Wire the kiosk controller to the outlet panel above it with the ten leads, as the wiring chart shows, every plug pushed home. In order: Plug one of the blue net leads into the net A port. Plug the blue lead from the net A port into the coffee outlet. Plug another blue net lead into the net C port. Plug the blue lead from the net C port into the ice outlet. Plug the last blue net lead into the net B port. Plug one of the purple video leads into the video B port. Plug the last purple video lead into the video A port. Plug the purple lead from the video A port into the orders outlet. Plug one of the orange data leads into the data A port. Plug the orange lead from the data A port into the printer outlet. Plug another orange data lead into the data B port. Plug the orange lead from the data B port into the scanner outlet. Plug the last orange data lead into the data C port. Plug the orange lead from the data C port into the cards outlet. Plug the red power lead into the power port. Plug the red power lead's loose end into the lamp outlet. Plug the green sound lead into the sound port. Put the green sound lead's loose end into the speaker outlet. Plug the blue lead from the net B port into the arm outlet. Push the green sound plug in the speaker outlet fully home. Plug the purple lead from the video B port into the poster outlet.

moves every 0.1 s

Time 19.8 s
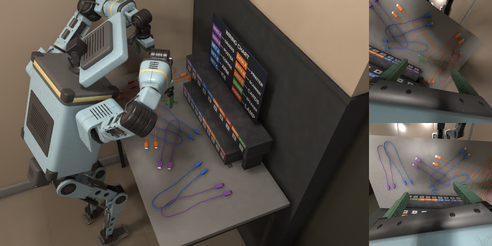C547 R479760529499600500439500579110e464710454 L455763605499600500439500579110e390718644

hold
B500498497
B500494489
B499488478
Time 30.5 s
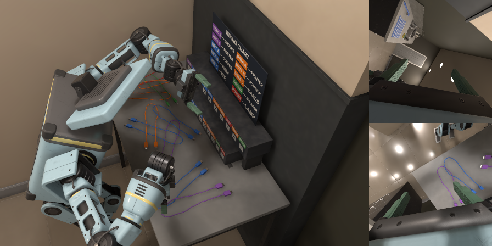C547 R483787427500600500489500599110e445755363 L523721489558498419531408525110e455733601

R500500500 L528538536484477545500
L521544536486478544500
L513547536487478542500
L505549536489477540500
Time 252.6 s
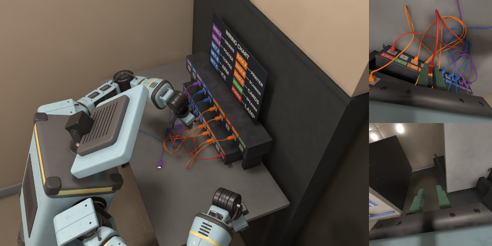C547 R552788402532594513462500593030e492756333 L511806532524595519439500579012e434768567

L552493485500517499500e530494472
L551494487500516499500
L550495490500515499500
L545500497500511499500
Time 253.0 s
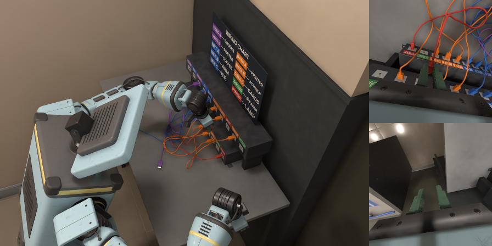C547 R552789402532594513462500593030e492756333 L533804527528595513459500591012e447766553

L538503504500506499500
L529505508
L521505509
L511504507
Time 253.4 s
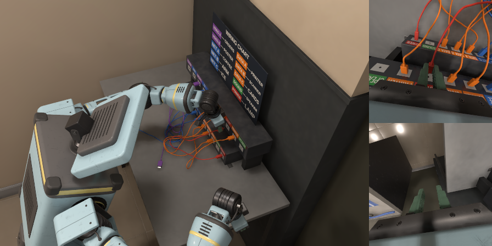C547 R552789402532594513462500593030e492756333 L545806529529595512462500593012e454766542

hold
L500500501
hold
hold
L502499502500500501500
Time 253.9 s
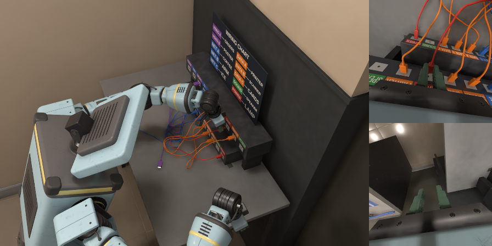C547 R552789402532594513462500593030e492756333 L545806530529595512462500592012e455766541

L504498503500501501500
L505499502
L505500502
L505500502
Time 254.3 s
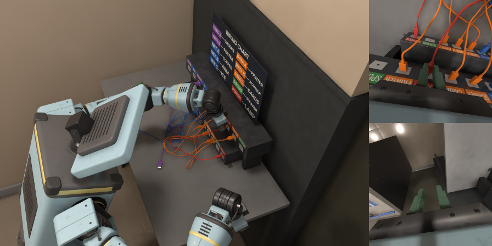C547 R552789402532594513462500593030e492756333 L547806531528595512463500593012e456765538

L506500502
L508500503
L509500504
L509500504
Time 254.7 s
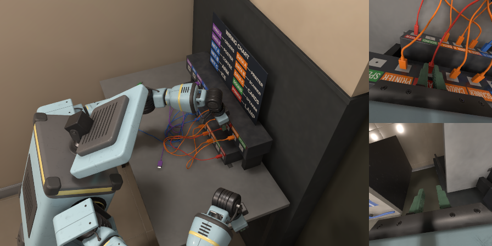C547 R552788402532594513462500593030e492756333 L549806532527596511463500593012e458764533

L508501504
hold
L505500503
hold
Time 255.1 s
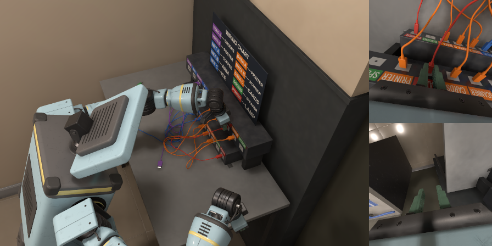C547 R552788402532594513462500593030e492756333 L550806532527596511463500593012e459764531

hold
L502500501
L499500500
L498500500
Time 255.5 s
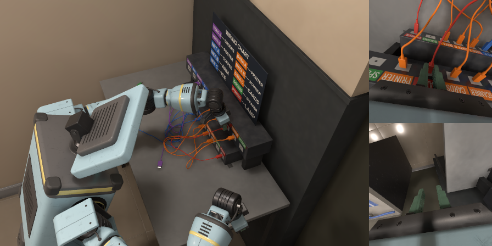C547 R552789402532594513462500593030e492756333 L550806532528595512463500593012e458764534

hold
hold
hold
L498500499500500501515
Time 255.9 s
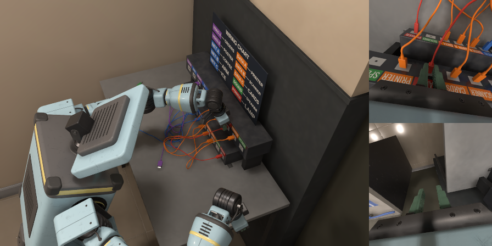C547 R552789402532594513462500593030e492756333 L550806532529595512463500593012e458764535

L498500499500500501514
hold
hold
L500498500
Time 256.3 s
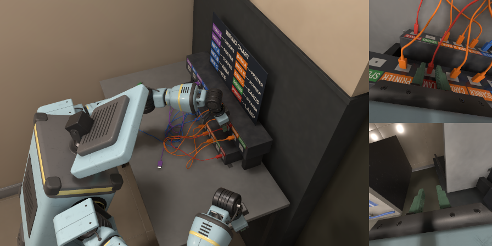C547 R552789402532594513462500593030e492756333 L549806532528595512463500593026e458764535

L497489499
L491479497
L480481495e487492525
L470488494e480496536
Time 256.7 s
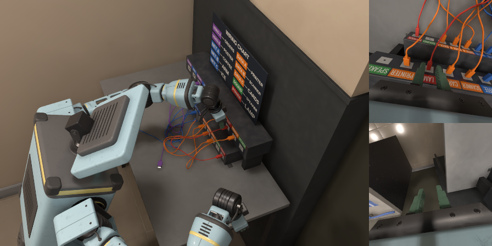C547 R552789402532594513462500593030e492756333 L543799530528595512463500593026e455762540

L462494498500501500500
L456500509500502500500
L453506521499503500500
L456510531499504500500
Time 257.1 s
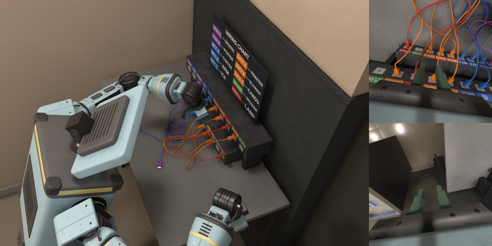C547 R552789402532594513462500592030e492756333 L524799535530595511466500594026e442764559

L463510539500505500500
L471509546500505501500e463505530
L476508549500505501500e464503525
L475506549500505500500e463504523
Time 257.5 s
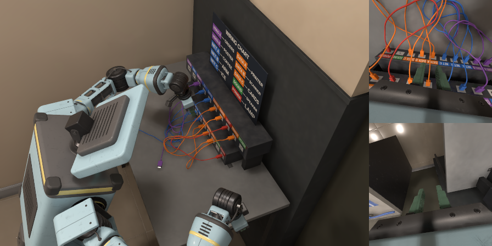C547 R552788402532594513462500593030e492756333 L512803555531595509473500596026e426767573

L472505548500505500500e462504521
L470505546500505500500
L467507544500505500500
L465509541500505500500
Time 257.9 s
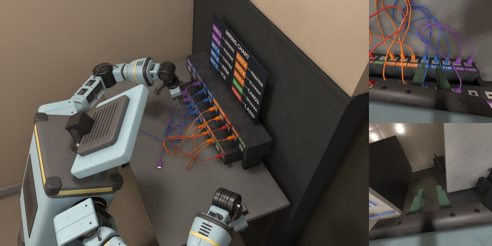C547 R552789402532594513462500592030e492756333 L498806575532595506481500598026e408770582

L465509541500505500500
L465511541500504500500
L465514541500504500500
L465517540500505500500e462501504
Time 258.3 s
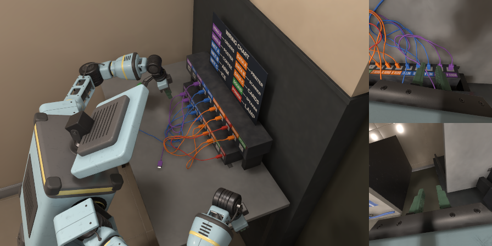C547 R552789402532594513462500592030e492756333 L483811593532595504488500599026e391772586

L466517540500505499500e467499503
L465515541500504499500e468499501
L465514540500504500500
L465511541501505500500
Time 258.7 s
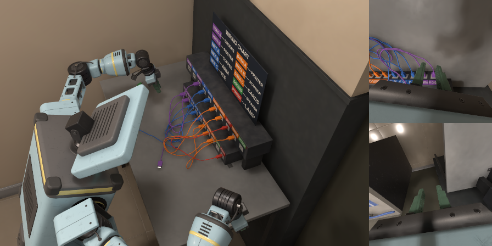C547 R552788402532594513462500592030e492756333 L467818611533594501495500600026e377771586

L465511540501505500500
L465510541500504500500
L465511541500504500500
L467513538500505500500
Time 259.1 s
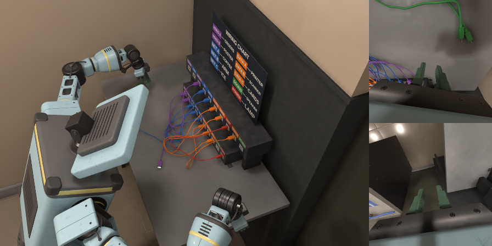C547 R552789402532594513462500593030e492756333 L452822628534594499502500600026e370772586

L471516533500504500500
L482520520
L492519509
L498511502501501500500
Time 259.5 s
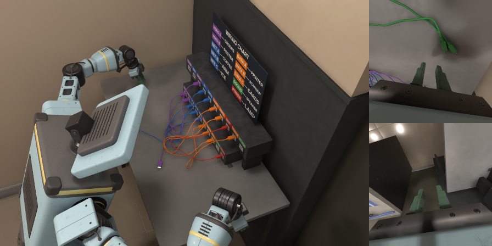C547 R552789402532594513462500593030e492756333 L445830636534594498505500600026e370773585

hold
L500501500500500500500
hold
hold
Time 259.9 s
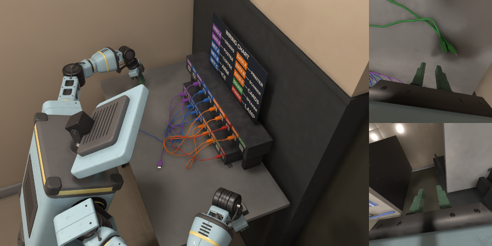C547 R552789402532594513462500593030e492756333 L445830636534594498505500600026e370774585

L498500502500494500500
L494499504500487500500
L488500507500479500500
L486500509500474500500
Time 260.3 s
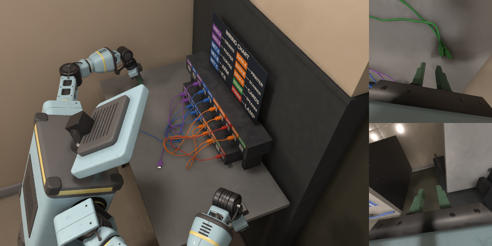C547 R552789402532594513462500593030e492756333 L442830638533594506482500598026e366773585

L485500509500473500500
L486500508500475500500
L488501507500480500500
L492500505500486499500
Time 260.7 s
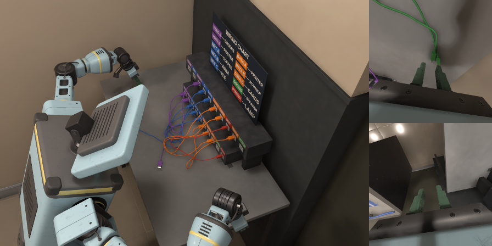C547 R552789402532594513462500593030e492756333 L436831642529594517450500587026e361771584

L496500503500492500500
hold
hold
hold
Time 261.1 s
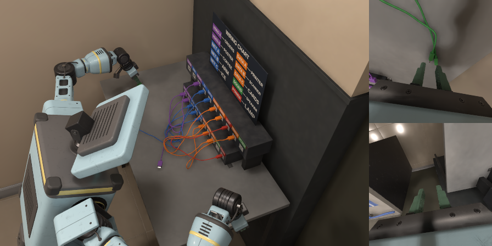C547 R552789402532594513462500593030e492756333 L436831642528594518446500584026e361771584

L509505504
L519511509500501499500
L525517512e530509505
L524520513500501500500
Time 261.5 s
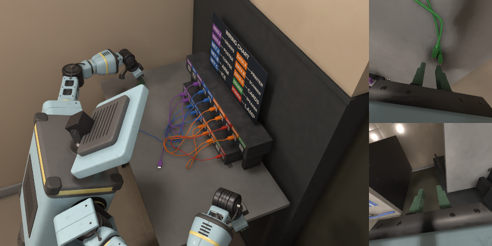C547 R552789402532594513462500593030e492756333 L444836646529594518447501585026e369774585

L516521509
L505522504
L496513504
L491505504
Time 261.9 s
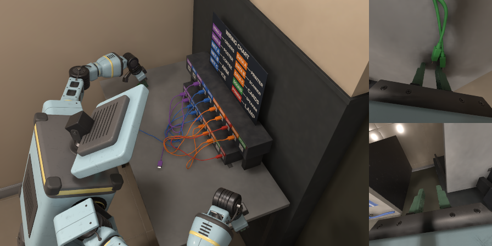C547 R552789402532594513462500593030e492756333 L445843649529594518448500585026e376777586

L488501501
L489500496
L489500493
L488500492
